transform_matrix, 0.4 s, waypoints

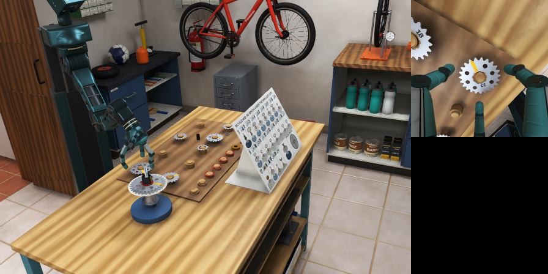R 634 48 68, 0 0 -100, -89 -45 0, 104, tips 0 -61 153, 52 30 153, -52 30 153. Base. Camera 1975 -408 849, -77 45 -45, 53 85 -7
matrix: 0.449 -0.894 0.000 0.634 -0.894 -0.449 0.001 0.048 -0.001 0.000 -1.000 0.068; gripper: 0.104; thumb: 0.000 -0.061 0.153; index: 0.052 0.030 0.153; middle: -0.052 0.030 0.153
base: 0.000 0.000 0.000

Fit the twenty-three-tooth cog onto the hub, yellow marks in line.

matrix: 0.433 -0.901 0.000 0.631 -0.901 -0.433 0.001 0.048 -0.001 0.000 -1.000 0.038; gripper: 0.105; index: 0.053 0.030 0.153; middle: -0.053 0.030 0.153
